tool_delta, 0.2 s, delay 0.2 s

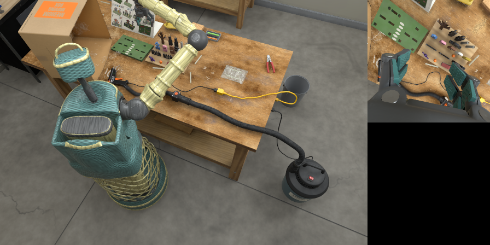R -336 1253 1521, 2 99 13, 99 1 -17, 83. Base. Camera 2486, -5 86 50, 100 6 0

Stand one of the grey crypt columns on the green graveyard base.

R517537535502497465489 B500500500
